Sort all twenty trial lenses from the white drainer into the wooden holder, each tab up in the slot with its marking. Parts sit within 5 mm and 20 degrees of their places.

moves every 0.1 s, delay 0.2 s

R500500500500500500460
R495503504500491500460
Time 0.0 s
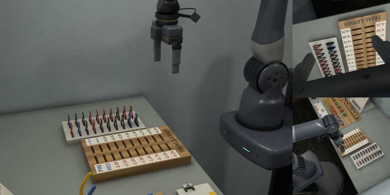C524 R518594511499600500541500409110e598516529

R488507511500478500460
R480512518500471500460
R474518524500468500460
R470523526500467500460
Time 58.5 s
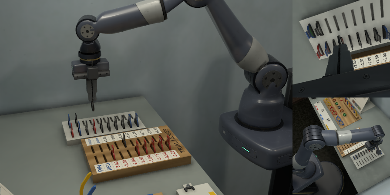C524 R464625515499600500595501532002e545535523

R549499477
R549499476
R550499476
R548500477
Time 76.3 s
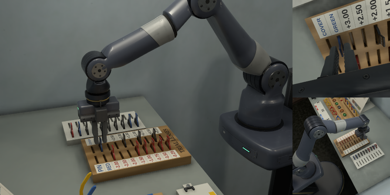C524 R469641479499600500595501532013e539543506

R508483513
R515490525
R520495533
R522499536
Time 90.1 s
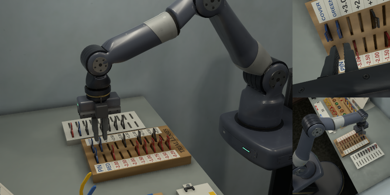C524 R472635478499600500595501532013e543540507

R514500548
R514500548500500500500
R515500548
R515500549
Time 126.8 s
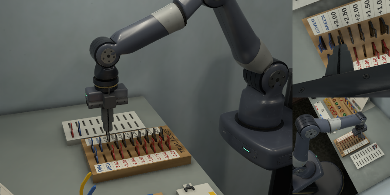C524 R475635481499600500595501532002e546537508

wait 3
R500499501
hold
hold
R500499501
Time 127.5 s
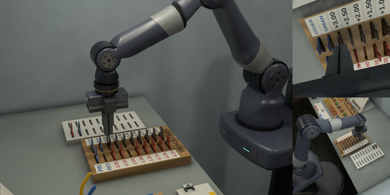C524 R475635481499600500595501532002e546537508

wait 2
R501507501
R500514501
R500515501
R501512500
R501507500499500500500
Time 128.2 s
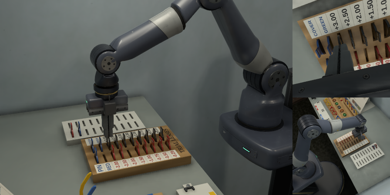C524 R475639481499600500595501532002e544539508

hold
hold
hold
R501499501500500500511
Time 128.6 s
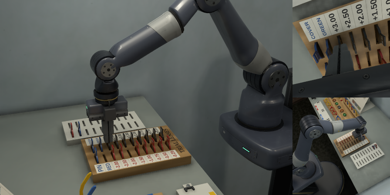C524 R475642481499600499595501532002e543540508

hold
hold
hold
R500494500
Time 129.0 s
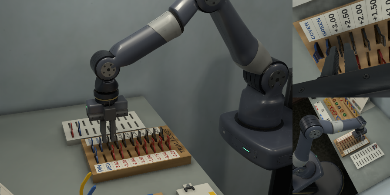C524 R475642481499600499595501532013e543540508

R500485500
R495482506
R485486516
R474493526
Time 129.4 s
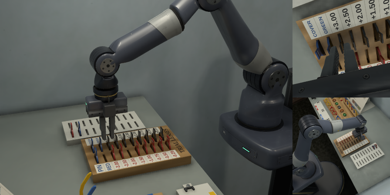C524 R473636483499600499595501532013e544538509

R466498533
R463501537
R461503539
R467504533
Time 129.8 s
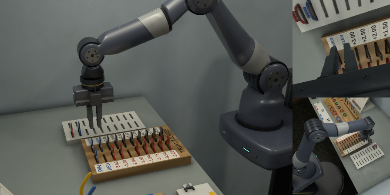C524 R460635495499600499595501532013e536544514

R478506522
R489505512
hold
hold
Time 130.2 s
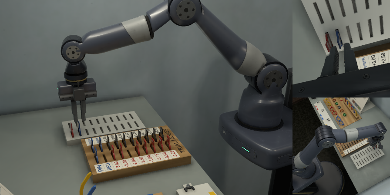C524 R449638506500600499595501532013e529552519

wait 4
R501499500
hold
hold
R501507500
R501514500501500500500
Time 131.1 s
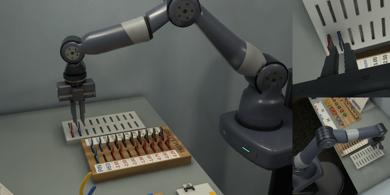C524 R449638506499600499595501532013e529552519

R501512500
R501506500
hold
hold
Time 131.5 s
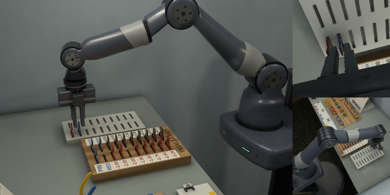C524 R449643505499600500595501532013e527554518

R501499500500500500487
hold
hold
hold
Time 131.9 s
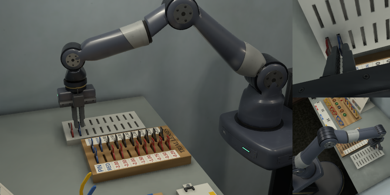C524 R449643505499600500595500532003e527554518

R500498501
R500489501
R501478500
R502469499
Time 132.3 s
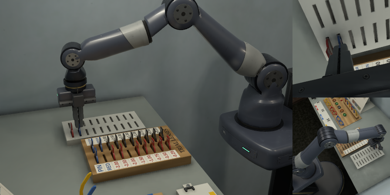C524 R449641506500600500595500532002e528553518

R503465496
R510469484
R518478472
R523488466
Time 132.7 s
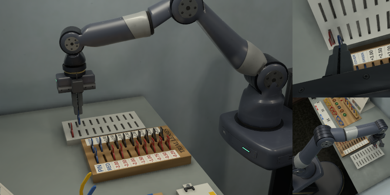C524 R451628502499600500595501532002e532548517

R523496465
R523499464
R523500465
R523499466
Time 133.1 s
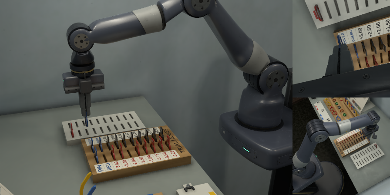C524 R460625487499600501595501532002e538543511

R523500466499500500500
R522505467
R520511471
R513521481
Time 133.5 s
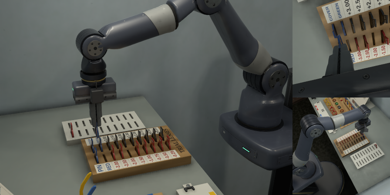C524 R470626472499600500595501532002e544540504

R506525492
R502517499
R501505500
R501500501
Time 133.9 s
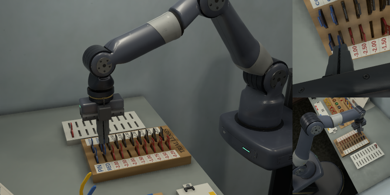C524 R473635466499600500595501532002e543542501

hold
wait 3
R501499502
hold
hold
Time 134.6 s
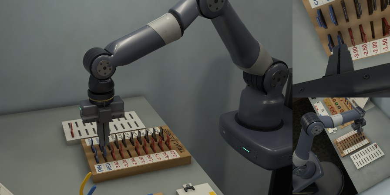C524 R473635466499600500595501532002e543542501

hold
R501506500
R501513499
R501515499
R501512500500500501500
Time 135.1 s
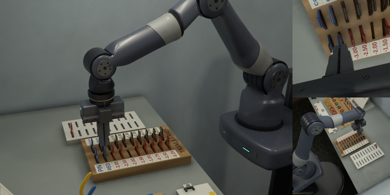C524 R474637466499600500595501532002e542543501

R501506501
hold
hold
R500500501500500500511
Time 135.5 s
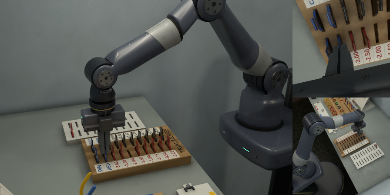C524 R474641466499600500595501532002e541544500

hold
hold
R501499501
R501497501
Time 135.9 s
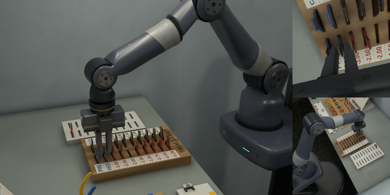C524 R473642466499600500595501532013e541544500

R501489501
R499482502
R491483512
R482489524
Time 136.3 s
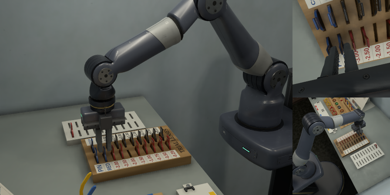C524 R473638466499600500595501532013e542543501

R474496535
R468500540
R466501544
R466501544
